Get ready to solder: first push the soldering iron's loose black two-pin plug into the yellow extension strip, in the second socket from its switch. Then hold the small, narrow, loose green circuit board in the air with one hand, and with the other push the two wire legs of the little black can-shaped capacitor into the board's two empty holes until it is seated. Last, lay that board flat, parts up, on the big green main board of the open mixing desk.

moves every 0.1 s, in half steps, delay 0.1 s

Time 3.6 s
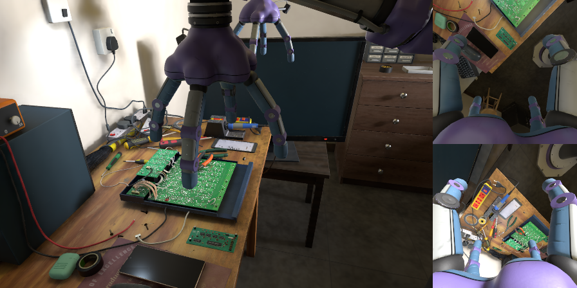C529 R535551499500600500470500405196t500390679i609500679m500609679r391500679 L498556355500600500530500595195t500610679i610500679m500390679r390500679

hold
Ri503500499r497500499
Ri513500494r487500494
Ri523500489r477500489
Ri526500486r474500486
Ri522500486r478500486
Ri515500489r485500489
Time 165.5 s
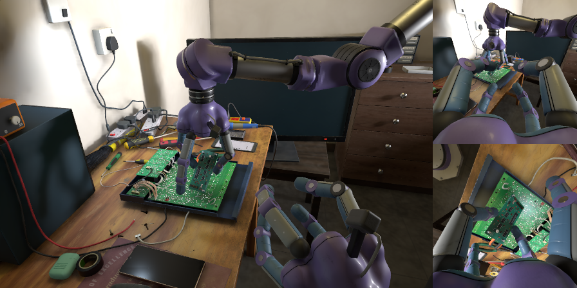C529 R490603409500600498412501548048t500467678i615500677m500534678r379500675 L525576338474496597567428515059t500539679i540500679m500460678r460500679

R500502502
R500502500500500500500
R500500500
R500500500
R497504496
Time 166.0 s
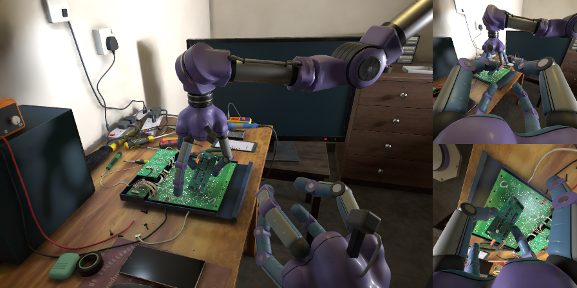C529 R489604409500600500414500551048t500467678i615500677m500534678r379500675 L525576338474496597567428515059t500539679i540500679m500460678r460500679

R494508491
R493510487
R496512491
R498512500
R503512505
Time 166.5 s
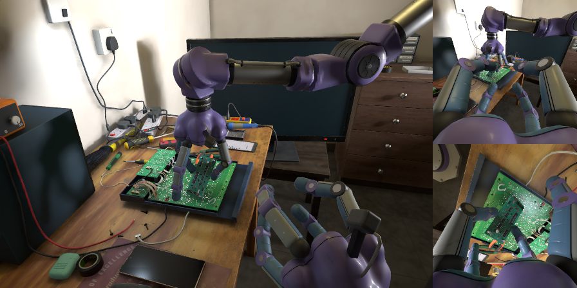C529 R488606407500600500414500551048t500467678i615500677m500534678r379500675 L525576338474496597567428515059t500539679i540500679m500460678r460500679

R506514509
R506516509
R504518509
R504518507
R503516505
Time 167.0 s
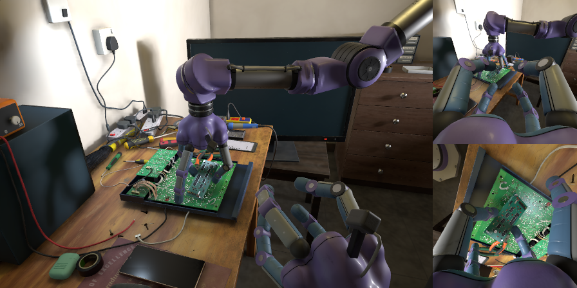C529 R489610409500600500414500551048t500467678i615500677m500534678r379500675 L525576338474496597567428515059t500539679i540500679m500460678r460500679

R503514505
R503514504
R503512504t500502499m500497499r501500500
R502510502t500495502i530500481m500506503r475500482
R500508502t500498501i529500482m500502501r476500484
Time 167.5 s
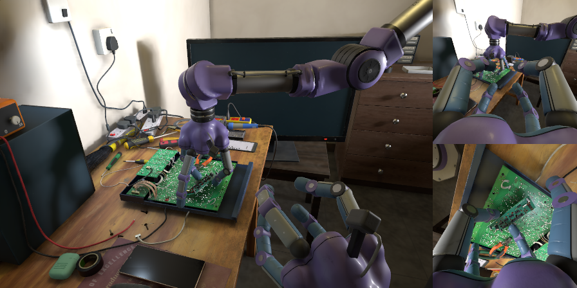C529 R490614411500600500414500551035t500472676i615500677m500526675r380500676 L525576338474496597567428515059t500539679i540500679m500460678r460500679

Rt500502500i515500491m500497500r488500492
Ri492500505m500495498r508500505
Ri492500506m500495498r508500506
Rt500496502i509500493m500506503r491500493
Ri511500491r488500491
